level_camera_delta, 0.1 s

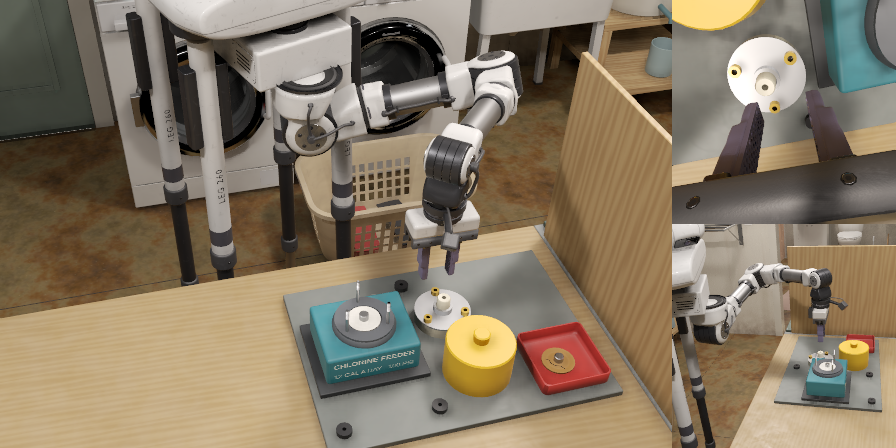R 166 964 1022, -1 100 -1, -97 -1 -24, 36. Base. Camera 1110, 0 65 76, 100 0 0

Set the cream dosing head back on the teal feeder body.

R519536511500500500500 B500500500
